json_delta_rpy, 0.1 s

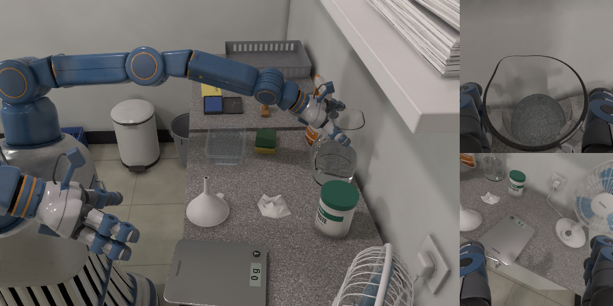R 364 -335 313, 83 14 -53, 32 -91 27, 115, tips 0 -72 116, 15 70 117, -15 70 117. L 855 77 194, 87 -11 -48, -12 -99 0, 115, tips 0 72 116, 15 -71 117, -15 -71 117. Camera 523 -755 782, 4 77 -63, 100 -5 0

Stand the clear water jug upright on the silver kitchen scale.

{}
